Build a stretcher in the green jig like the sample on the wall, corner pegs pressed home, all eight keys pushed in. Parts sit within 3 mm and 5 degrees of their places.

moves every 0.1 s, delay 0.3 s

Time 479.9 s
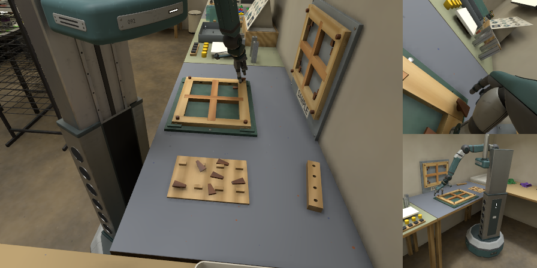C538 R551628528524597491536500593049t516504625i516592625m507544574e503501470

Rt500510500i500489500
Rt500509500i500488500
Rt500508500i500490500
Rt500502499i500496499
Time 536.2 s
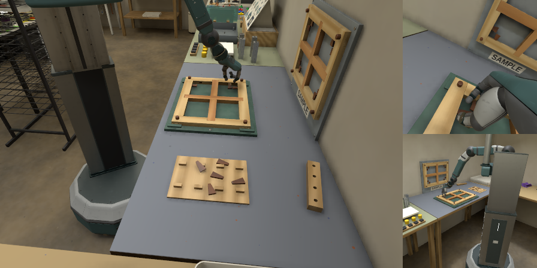C538 R536628521494594532594516470013t515527624i515567626m507544574e463501503

R500498495508526514500
R499498495507526514500
R499498495506527514500
R499497496505527514500
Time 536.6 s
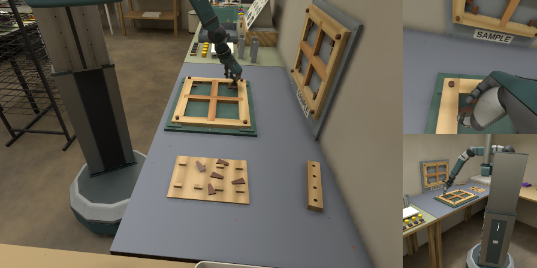C538 R535627520491586549571541442013t515527624i515567626m507544574e463502501

R499497496504527513500
R499497496503527513500
R499497497501527513500
R499497498500524511500
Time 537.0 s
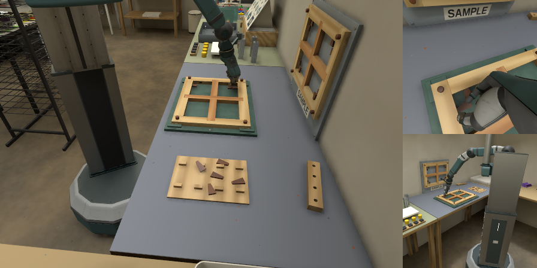C538 R535626519495581558539555427013t515527624i515567626m507544574e463504501

R498498499500518508500
R499498499499511505500
hold
R500500500
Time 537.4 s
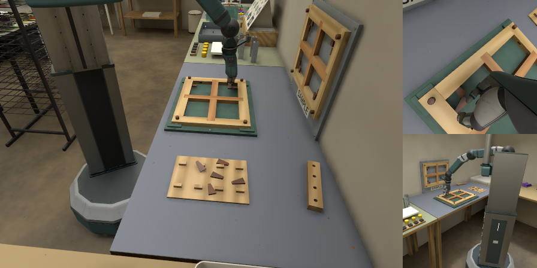C538 R535625518505580560497560420013t515527624i515567626m507544574e462509501

R500500500500500500500
hold
hold
R499507500t500489500i500510499
R499514499
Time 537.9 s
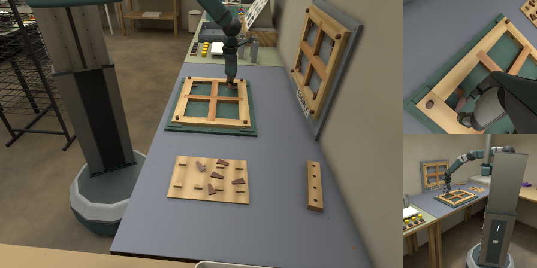C538 R535625518505580560493560420013t515527624i515567626m507544574e462510501

R499516499i500508500
R500512500i500503500
R500507503
R500502506
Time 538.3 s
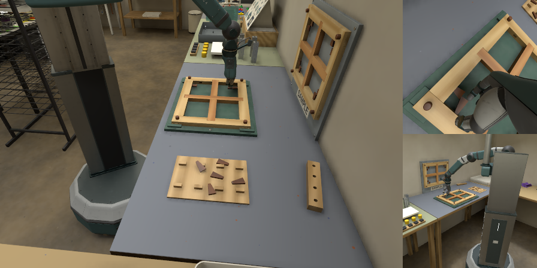C538 R535629518505580560493560420027t515518624i515576625m507544574e461516500

R500500507
R500500507
R500500506
R500499505
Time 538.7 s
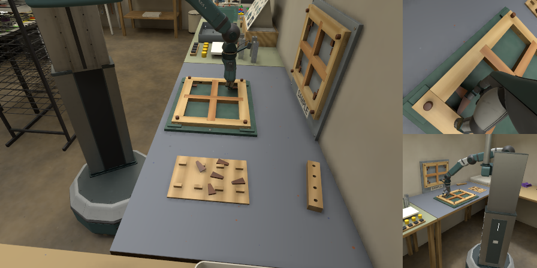C538 R535631520505580560493560420028t515517624i515576625m507544574e460519501

R500499505
R500499505
R500498506
R500498506
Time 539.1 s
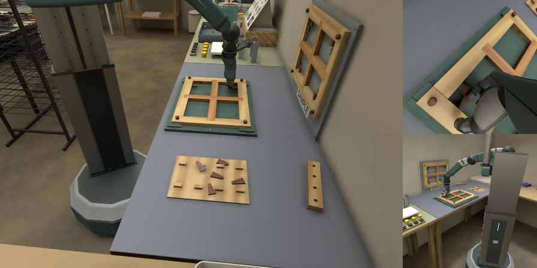C538 R535630521505580560493560420030t515517624i515579625m507544574e459520502

R500499506i500495500
R500500506i500492500
hold
R499501505i501488500
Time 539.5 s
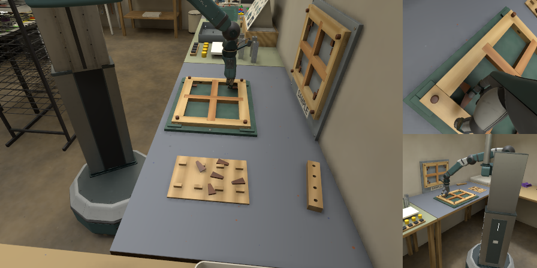C538 R535629523505580560492560420032t515517624i515583625m507544574e459519503

Ri501487500
Ri502485500
Ri502483499
Ri502482499
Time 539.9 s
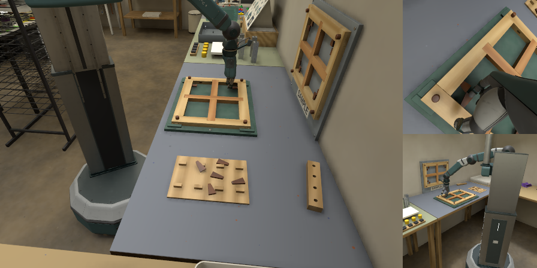C538 R535629523505580560492560420032t515516624i515584626m507544574e459519503

Ri501481498
Ri501480498
Ri501479497
Ri502478497
Ri502478497
Ri502477496
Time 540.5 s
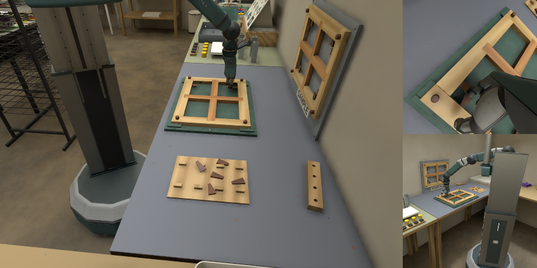C538 R535629523505580560492560420032t515516624i515583626m507544574e459519503

Ri502476496
R500501504i503475496
R500500502i503475496
R500500500i503476495
R499502498i502486497
